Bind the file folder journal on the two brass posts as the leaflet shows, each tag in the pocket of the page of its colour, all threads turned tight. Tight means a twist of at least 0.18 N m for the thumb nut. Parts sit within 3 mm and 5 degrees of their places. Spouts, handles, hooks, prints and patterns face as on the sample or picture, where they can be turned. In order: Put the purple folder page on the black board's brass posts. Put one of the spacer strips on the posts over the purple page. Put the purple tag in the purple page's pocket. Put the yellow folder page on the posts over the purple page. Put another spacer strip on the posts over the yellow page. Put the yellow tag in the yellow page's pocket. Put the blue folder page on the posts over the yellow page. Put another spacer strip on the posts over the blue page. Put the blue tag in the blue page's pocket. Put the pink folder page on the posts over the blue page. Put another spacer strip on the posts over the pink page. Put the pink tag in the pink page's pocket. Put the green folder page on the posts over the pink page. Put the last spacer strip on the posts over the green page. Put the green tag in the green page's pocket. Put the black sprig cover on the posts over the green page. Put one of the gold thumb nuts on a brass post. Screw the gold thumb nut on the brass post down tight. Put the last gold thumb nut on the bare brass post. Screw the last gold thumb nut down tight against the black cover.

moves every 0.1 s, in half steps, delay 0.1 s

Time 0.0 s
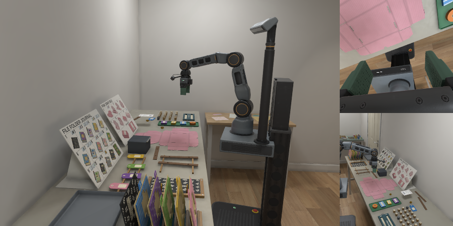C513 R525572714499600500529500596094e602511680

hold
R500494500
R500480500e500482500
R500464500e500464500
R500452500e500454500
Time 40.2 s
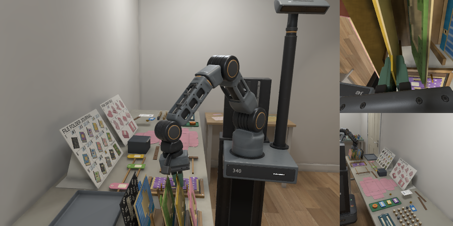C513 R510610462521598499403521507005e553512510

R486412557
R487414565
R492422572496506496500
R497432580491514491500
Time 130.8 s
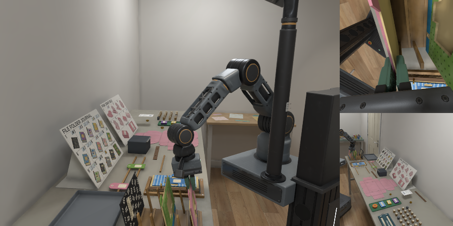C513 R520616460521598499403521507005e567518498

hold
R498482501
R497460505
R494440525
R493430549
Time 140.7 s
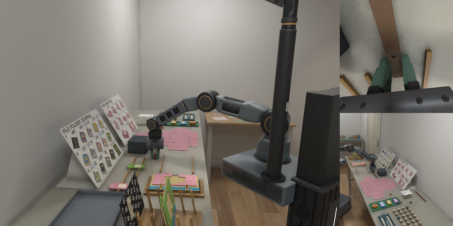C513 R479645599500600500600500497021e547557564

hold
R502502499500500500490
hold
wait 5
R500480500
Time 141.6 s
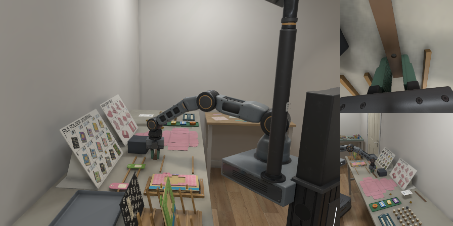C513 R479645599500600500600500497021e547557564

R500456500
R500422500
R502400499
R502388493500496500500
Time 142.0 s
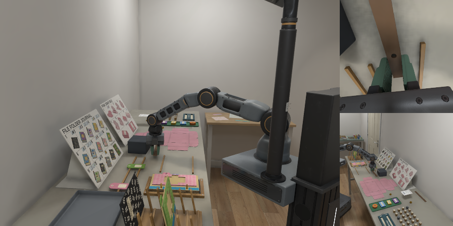C513 R479634599499600500600501497021e549547563

R509394480499490498500
R523414451499476498500
R535436426500464500500
R544460408500454500500
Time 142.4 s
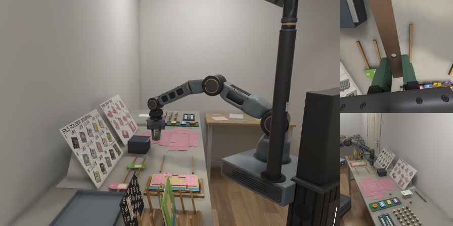C513 R483613592500600500600500509021e555530556

R547480401499450498500
R548494397499448498500
R547498396500448500500
R547500396500448500500
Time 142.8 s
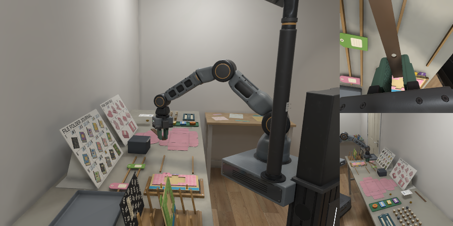C513 R493609571500600500589500545021e564516545

R550504396499448498500
R548508397499450498500
R548512397500450500500
R547520399500450500500
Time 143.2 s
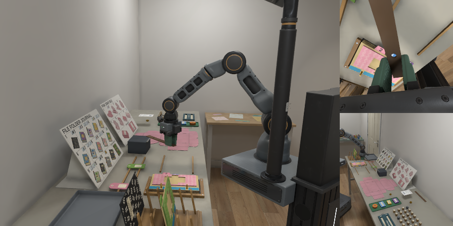C513 R503610548500600500567500575021e571508535

R545530403499450498500
R543542407499452498500
R543552409498454501500
R539560415498458501500
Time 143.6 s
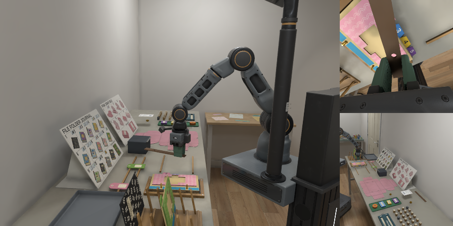C513 R513617528500600501536499593021e572507527

R536562420499460498500
R528550436499468498500
R520534458498478501500
R512516480
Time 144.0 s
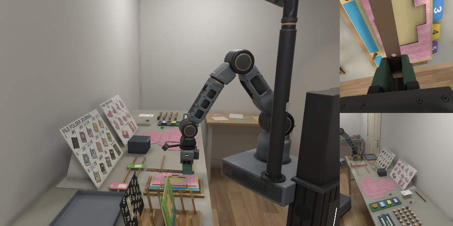C513 R520629512500600500510500600021e568510520

R502504493500498500500
hold
hold
R504502489
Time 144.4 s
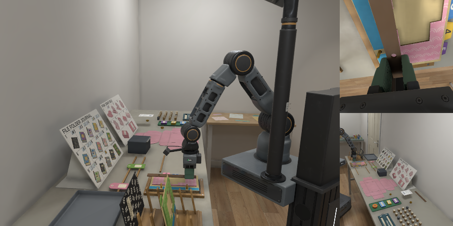C513 R521630510500600500507500600021e568510520

R509502473
R512504460
R512506457
R509512473
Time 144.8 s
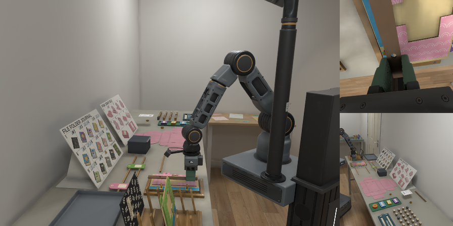C513 R523631504500600500507500600021e568511516

R504516489
R500518500
R500518500
R500512500
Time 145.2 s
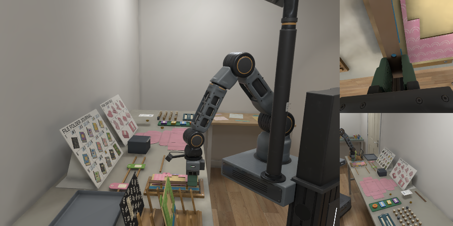C513 R523635502500600500507500600021e566513514

hold
hold
hold
R500506500507500499500
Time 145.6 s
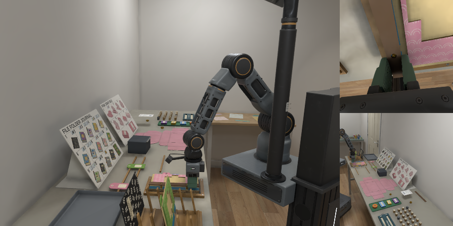C513 R523636502500600500507500600021e566513514

R500512500514500499500
R500516500517500499500
R500516500517500499500
hold
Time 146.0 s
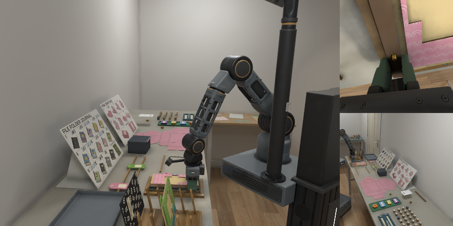C513 R523639502501599511507489599021e564516511

R500502500
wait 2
R500500500500500500510
R500500500500500500509
hold
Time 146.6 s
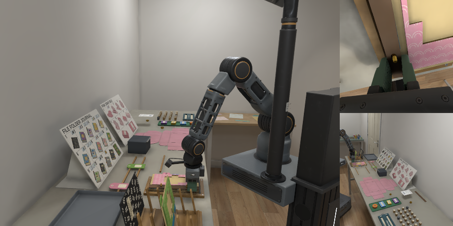C513 R523639502501599513507487599021e563516510

hold
hold
hold
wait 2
R498480501
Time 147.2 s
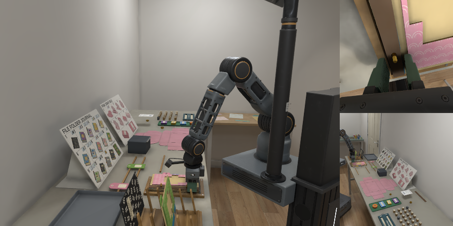C513 R523639502501599513507487599030e563516510

R490464503500500500531
R456464509500500503500
R419476514497500505500
R396488517495498507500
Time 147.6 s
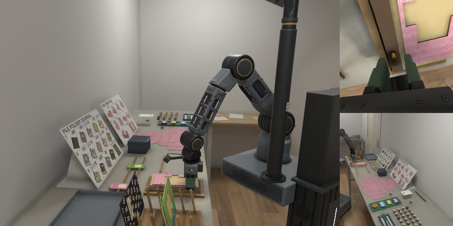C513 R517633503499599512507488599030e564515513

R391496521495500507500
R391500521495500507500
R390500519495500507500
R390498519495498507500
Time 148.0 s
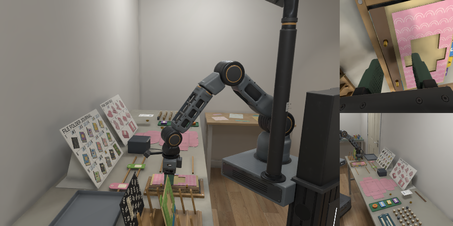C513 R497632506496600509507492599057e557521515

R390498519495498509500
R390500519495500509500
R390500519496500508500
R391500521495500507500
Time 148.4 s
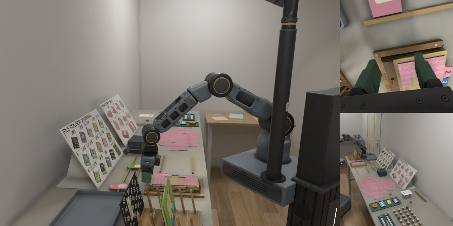C513 R470632511490599504507496600061e545538519

R395500520495500507500
R417500515495500507500
R442500508
R471500502
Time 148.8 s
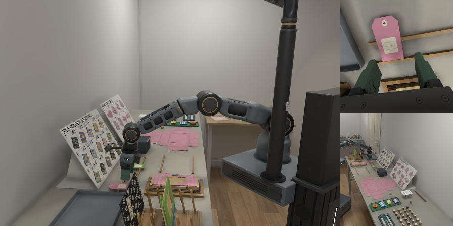C513 R451631515486599501507500600061e538558522

R491500502500500503500
hold
R500498500
R499502498
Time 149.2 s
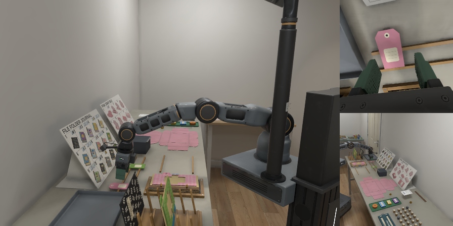C513 R449631515485599501507500600061e538559522

R498512494
R497522490
R494536487
R494544487
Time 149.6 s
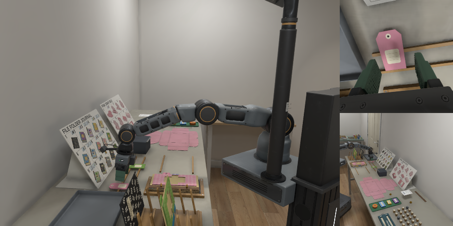C513 R448634513485599501507500600061e537565521

R497540493
R500530497
R500516500
hold
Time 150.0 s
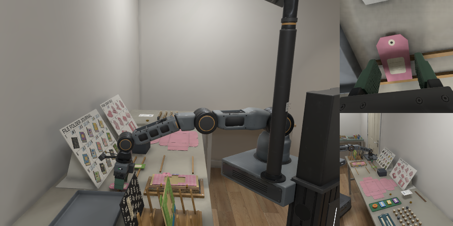C513 R448642512485599501507500600061e537571520

hold
R500498500500500500480
hold
hold
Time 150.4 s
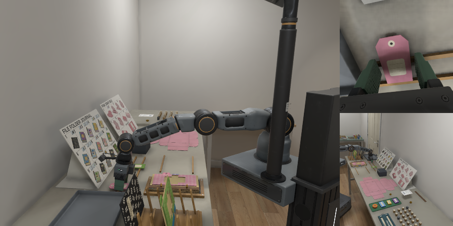C513 R447642512485599501507500600058e537572520

hold
hold
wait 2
R500500500500500500490
hold
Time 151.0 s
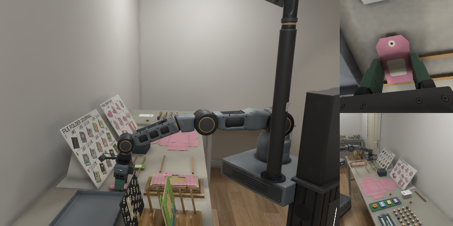C513 R447642512485599501507500600049e537572520

hold
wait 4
R503480500
R506462501
R524458504
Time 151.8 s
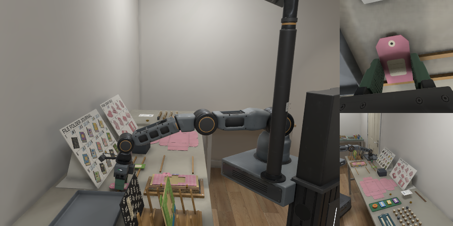C513 R447640512485599501507500600049e537567520

R546466507
R557466508
R573468511
R592474513
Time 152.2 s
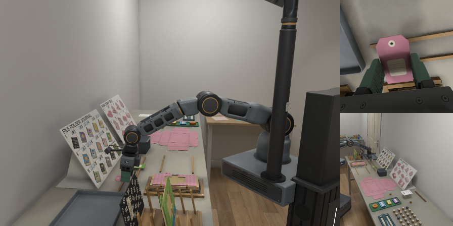C513 R457632513484599501507500600049e542543521

R605482516
R611490517500498497500
R609500518
R608506516
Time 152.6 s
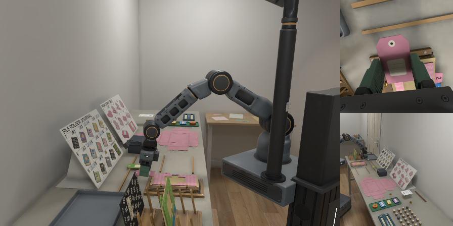C513 R479628517484599501506500600049e553524523

R608510516
R605514516
R584514512
R560510508
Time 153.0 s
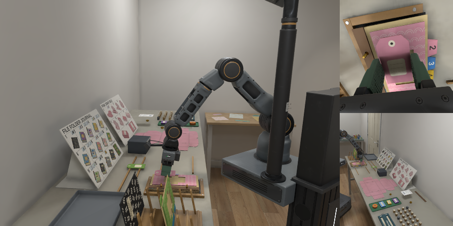C513 R501631520485599501506500600049e562515524

R532506505
hold
hold
hold
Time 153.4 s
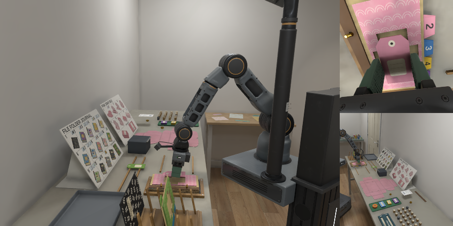C513 R507632521485599501506500600049e563513525

R500514500
R499528498
R497530500
R498522501
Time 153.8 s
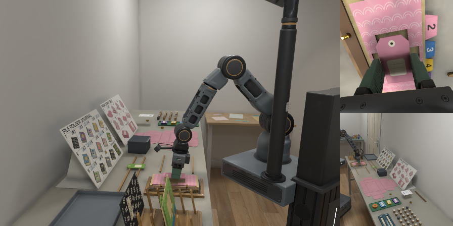C513 R506636521486599501506500600049e561516524

R501512502
R500504500
hold
hold
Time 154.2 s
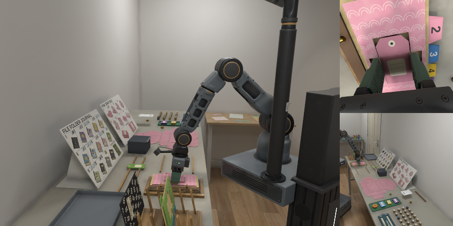C513 R506638521485599501506500600049e560517524

R500500500500498500511
hold
hold
hold
hold
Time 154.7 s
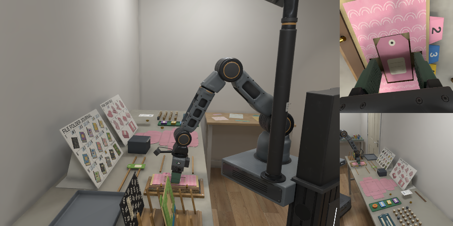C513 R506638521485599501505500600060e559517524

hold
R502482499
R501462494500496500464
R497440477499482498500
R492426458498468494500
